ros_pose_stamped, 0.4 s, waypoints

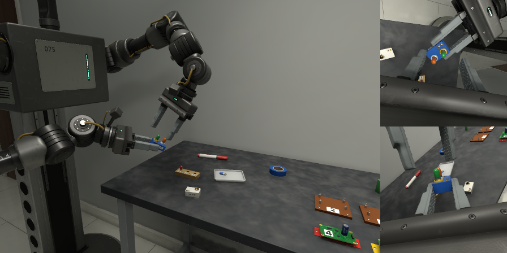R 511 -4 980, 68 68 -28, 68 -73 -12, 29. L 530 15 1027, -44 -27 -86, -90 16 41, 62. Camera 920 -537 1206, -45 86 -24, 88 47 1
right_pose: {position: {x: 0.5109, y: -0.0041, z: 0.9804}, orientation: {x: -0.757, y: -0.259, z: -0.540, w: 0.263}}
right_gripper: {position: 0.0293}
left_pose: {position: {x: 0.5301, y: 0.0147, z: 1.0270}, orientation: {x: 0.647, y: -0.714, z: -0.050, w: 0.263}}
left_gripper: {position: 0.0616}

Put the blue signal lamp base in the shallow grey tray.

right_pose: {position: {x: 0.5110, y: -0.0041, z: 0.9805}, orientation: {x: -0.757, y: -0.259, z: -0.539, w: 0.264}}
right_gripper: {position: 0.0001}
left_pose: {position: {x: 0.5300, y: 0.0148, z: 1.0250}, orientation: {x: 0.786, y: -0.555, z: -0.078, w: 0.261}}
